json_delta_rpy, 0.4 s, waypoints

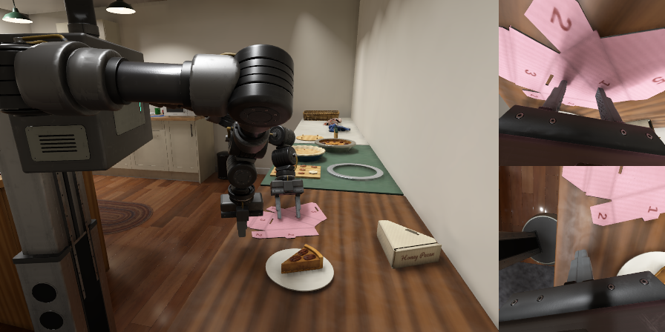R 411 -36 915, -1 25 -97, 100 3 0, 0. L 576 130 878, 0 -50 -86, 100 0 0, 55. Base. Camera 404 -761 1320, 4 96 -28, 100 -5 -2

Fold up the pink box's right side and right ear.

{"right": {"position": {"x": -19.9, "y": 5.5, "z": -4.1}, "rotation": {"roll": 2.8, "pitch": 0.0, "yaw": 0.9}}, "left": {"position": {"x": -58.4, "y": 2.1, "z": -7.0}, "rotation": {"roll": 0.2, "pitch": 0.3, "yaw": 1.4}, "grip": 0.51}}
